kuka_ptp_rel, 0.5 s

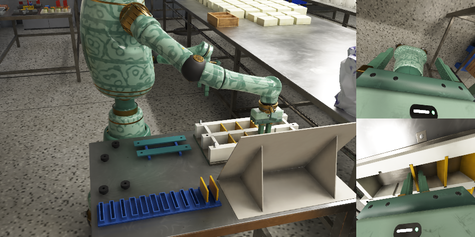R joints 55 55 -57 55 -134 90 59, 488 -535 854, 0 -1 -100, -100 0 0, 15. L joints 28 -6 -38 87 63 -139 93, 412 13 836, 0 0 -100, 0 -100 0, 110. Torso joints 378. Base. Camera -110 -1563 1545, 21 86 -47, 97 -24 1

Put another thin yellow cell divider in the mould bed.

R: PTP_REL {A1 -2.51, A2 13.67, A3 1.41, A4 16.59, A5 3.72, A6 4.11, A7 2.22}
L: PTP_REL {A1 -0.03, A2 -0.04, A3 -0.03, A4 0.05, A5 -0.02, A6 -0.07, A7 0.08}
